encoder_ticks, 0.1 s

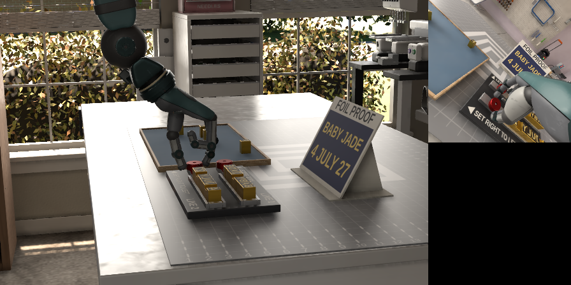R joints 90 71 98 -26 0, 79 -549 46, 0 0 -100, 1 -100 0, 16, tips 8 26 125, 24 70 126, 7 43 70. Torso joints 969. Base. Camera -1122 -360 348, 96 -18 -22, -19 -98 -2
3067,2859,3165,1747,2047,16,8,26,125,24,70,126,7,43,70,969,0,0,2048

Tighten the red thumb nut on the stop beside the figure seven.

3067,2859,3165,1747,2047,3,-1,35,124,32,61,125,7,43,70,969,0,0,2048
